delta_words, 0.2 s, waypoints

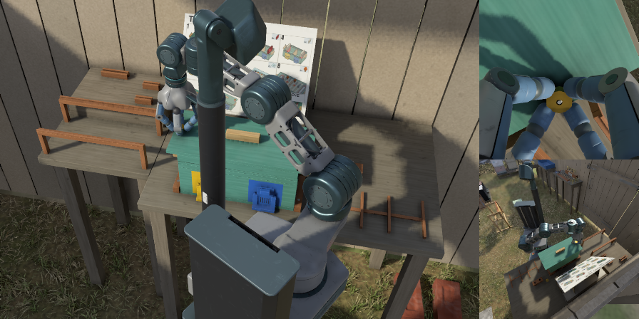R -154 1032 1174, 0 100 -1, -100 0 -2, 21, tips 0 -20 156, 20 0 156, 0 20 156, -20 0 156. Base. Camera 1223, 1 70 71, 100 -2 0

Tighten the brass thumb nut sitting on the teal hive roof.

R up 2 cw 28 close 15t500512494i478500488m500477488r520500489 B500500500
